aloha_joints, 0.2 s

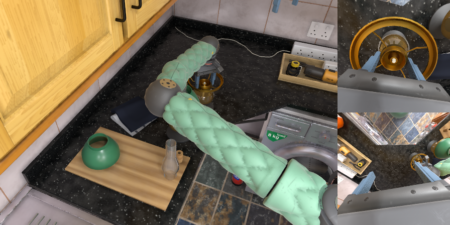R joints 140 48 -114 102 -56 98 -131, 688 -276 552, 0 0 -100, 0 100 0, 110. L joints 98 17 -104 81 -81 79 -132, 864 -64 153, 0 0 -100, 26 97 0, 71. Torso joints 717. Base. Camera 53 752 1027, 58 -43 -69, -59 -81 1
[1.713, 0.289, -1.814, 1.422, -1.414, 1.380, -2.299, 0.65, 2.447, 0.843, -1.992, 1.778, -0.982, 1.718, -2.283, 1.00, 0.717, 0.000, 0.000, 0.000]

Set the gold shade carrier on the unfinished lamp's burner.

[1.713, 0.288, -1.814, 1.419, -1.413, 1.382, -2.301, 0.80, 2.447, 0.843, -1.992, 1.778, -0.982, 1.718, -2.284, 1.00, 0.717, 0.000, 0.000, 0.000]
